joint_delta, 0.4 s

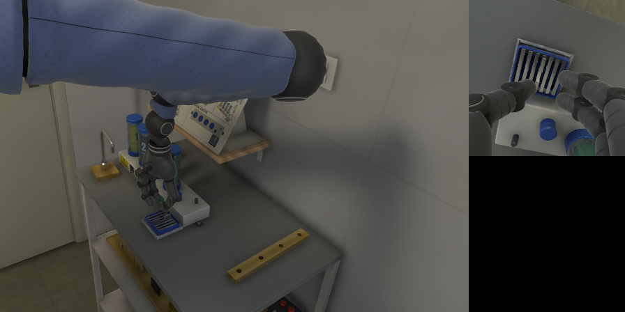R joints 78 39 -109 102 -65 -14 77, 689 -206 83, 1 2 -100, 28 96 2, 26, tips 0 -25 177, 15 23 178, -15 23 178. Torso joints 917. Base. Camera -124 -708 814, 81 28 -51, 37 -92 8

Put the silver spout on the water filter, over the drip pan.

R531480486509487522352501t500499500i500501500m500501500
